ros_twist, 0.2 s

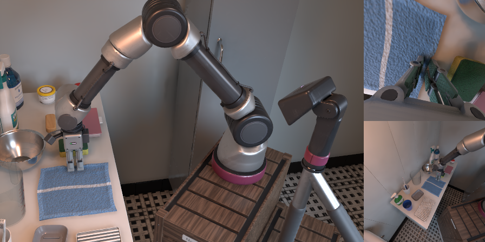R 720 200 841, -1 0 -100, 69 -73 -1, 15. Camera -19 971 1783, 35 -73 -58, -87 -49 9

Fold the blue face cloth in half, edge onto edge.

twist: {linear: {x: -0.018, y: 0.023, z: -0.005}, angular: {x: 0.01, y: -0.03, z: 0.00}}
gripper: {position: 0.008}
